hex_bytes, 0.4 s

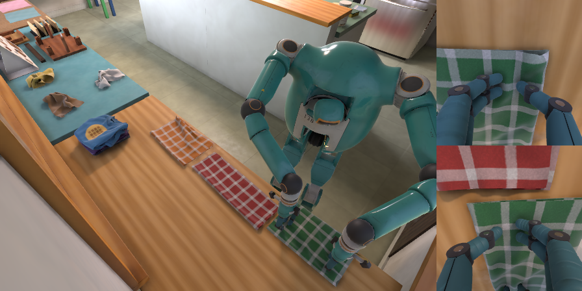R 257 962 452, 7 99 -14, 71 4 70, 20, tips 0 -19 146, 12 17 146, -12 17 146. L 398 963 310, -4 100 -3, -73 -6 -68, 20, tips 0 19 146, 12 -18 146, -12 -18 146. Base. Camera 1761, 0 74 67, 100 0 0

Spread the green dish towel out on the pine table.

7FF6FA815800800800D838008008008008008008008008007F9908818800800800D66800800800800800800800800800800800800
